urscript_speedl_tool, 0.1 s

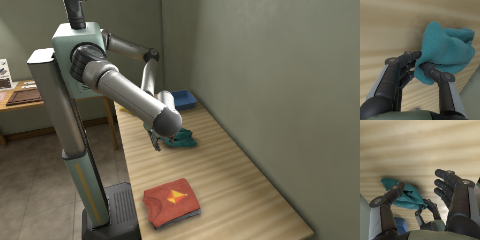R -82 754 860, 12 99 11, -93 15 -33, 62, tips 0 -41 145, 23 39 146, 0 39 147, -23 39 146. L -138 836 1035, 35 93 12, 87 -37 33, 1, tips 0 7 143, 23 -5 145, 0 -12 147, -23 -4 144. Base. Camera 897, 0 57 82, 100 0 0

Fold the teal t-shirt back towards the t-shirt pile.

speedl(in_tool([-0.019, 0.007, 0.014, 0.02, -0.05, 0.01]), a=5) # right
rq_move(138) # right
set_thumb([0.000, 0.030, 0.000]) # right
set_index([0.000, -0.012, 0.000]) # right
set_middle([0.000, -0.012, 0.000]) # right
set_ring([0.000, -0.013, 0.000]) # right
speedl(in_tool([0.000, -0.087, 0.042, -0.06, -0.03, 0.01]), a=5) # left
rq_move(255) # left
set_thumb([0.000, 0.000, 0.000]) # left
set_index([0.000, 0.000, 0.000]) # left
set_middle([0.000, 0.000, 0.000]) # left
set_ring([0.000, 0.000, 0.000]) # left
set_base([0.000, 0.000, 0.00])
